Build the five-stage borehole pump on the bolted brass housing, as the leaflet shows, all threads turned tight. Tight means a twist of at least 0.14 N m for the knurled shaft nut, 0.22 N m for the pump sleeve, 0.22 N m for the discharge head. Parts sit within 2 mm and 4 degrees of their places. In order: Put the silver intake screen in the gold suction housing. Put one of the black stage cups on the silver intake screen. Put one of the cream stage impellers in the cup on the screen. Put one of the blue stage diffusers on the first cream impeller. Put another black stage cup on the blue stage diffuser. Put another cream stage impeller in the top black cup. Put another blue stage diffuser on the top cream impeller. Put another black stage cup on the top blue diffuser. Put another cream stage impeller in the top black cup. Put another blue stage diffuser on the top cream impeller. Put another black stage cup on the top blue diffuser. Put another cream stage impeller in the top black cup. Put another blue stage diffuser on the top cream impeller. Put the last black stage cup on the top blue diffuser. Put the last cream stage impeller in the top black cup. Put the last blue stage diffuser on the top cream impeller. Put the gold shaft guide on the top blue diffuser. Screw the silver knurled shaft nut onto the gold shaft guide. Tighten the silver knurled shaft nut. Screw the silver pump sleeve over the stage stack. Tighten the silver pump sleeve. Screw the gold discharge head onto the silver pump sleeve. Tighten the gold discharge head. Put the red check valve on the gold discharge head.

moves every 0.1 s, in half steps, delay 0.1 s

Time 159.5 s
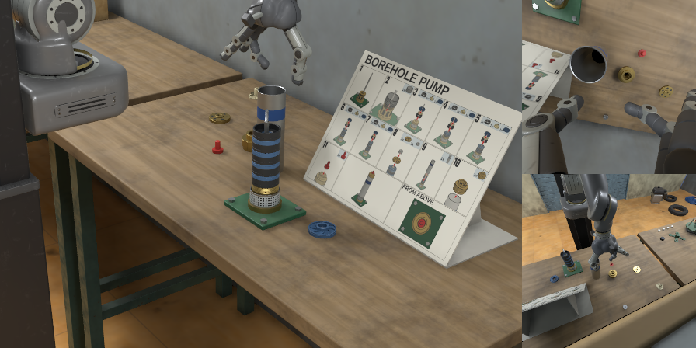C526 R510650691506600506425500566066t500445676i530625657m500534662r470624657e451513640

R501532597505500495500t500512488m500497499
R497534595t500512485
R495536594503500495500t500512487
R493538594505500495500t500506497i500499500m500498499r500500501
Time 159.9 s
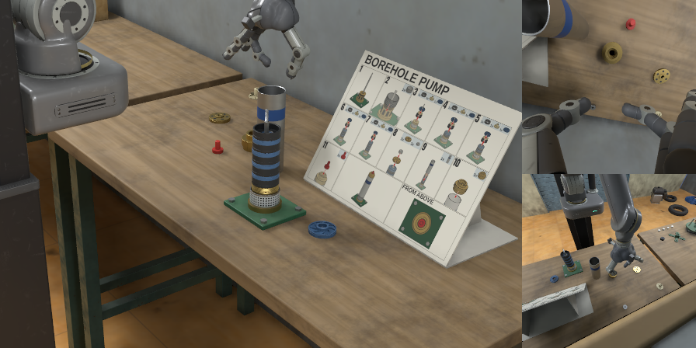C526 R510657713508599509425500566047t500460666i530625657m500530660r470624657e456522652

R490538592t500499504i500497502m500494498r500496504
R490538592506498497500t500497502i500500499m500500501r500500501
R488538592505498495500t500500497i500502499m500501501
R487538593t500503495m500503501r500502498e490554562
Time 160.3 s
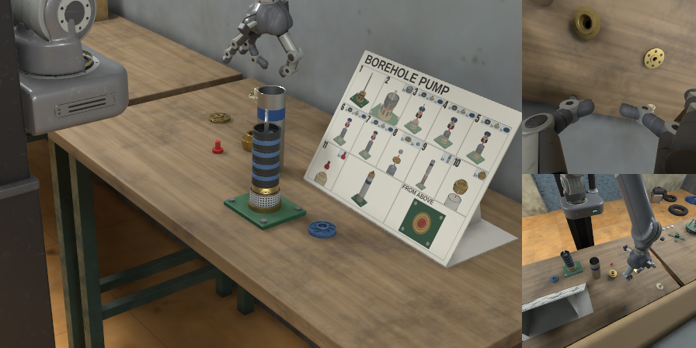C526 R508665734510599511425500566040t500464663i530623658m500527659r470623659e457532666

R487540593504500497500t500503497r500501499e488558560
R484542591504500497500t500503499
R484542591504500497500r500503498
R484542591504500497500
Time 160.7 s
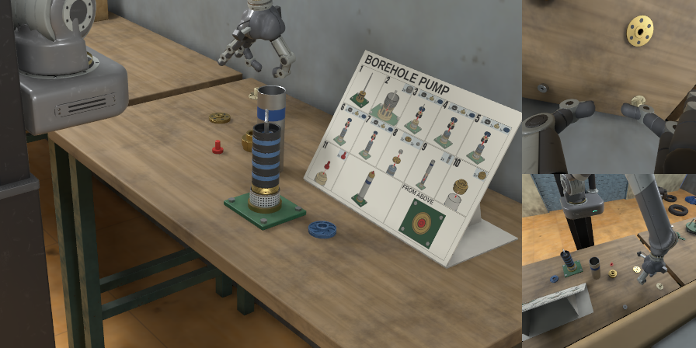C526 R504674755511599513425500566040t500466658i530625657m500529660r470623659e455546679

R486544589504500497500r500501499
R487542583504500497500
R489540570504500497500
R493534549
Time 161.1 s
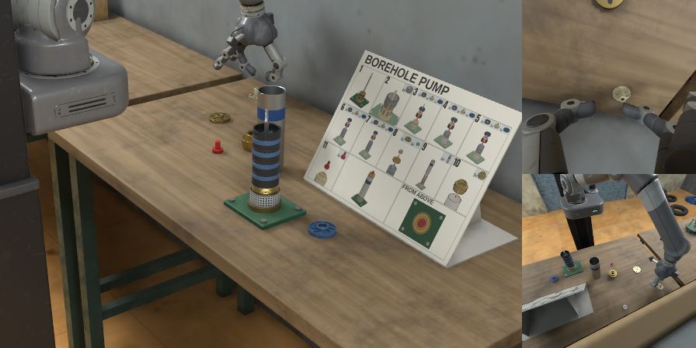C526 R501684775513598514425500566039t500468658i530625657m500529660r470625657e453564691

R498526527
R502516512
hold
hold
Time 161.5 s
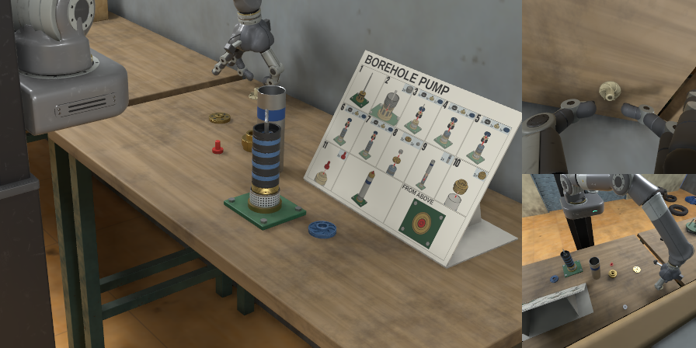C526 R499690782513598515425500566039t500468658i530625657m500529660r470625657e452574694

hold
hold
hold
R498512500t500505500m500495500
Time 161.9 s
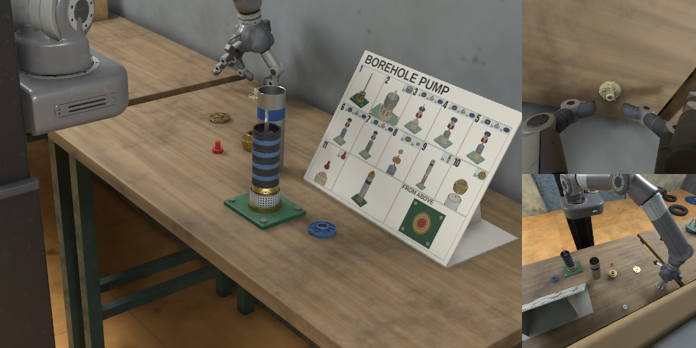C526 R500690782513598515425500566039t500468658i530625657m500529660r470625657e452574694

R496524501
R496528501m500495500
R498522500t500504499m500495500
R498516498m500495500
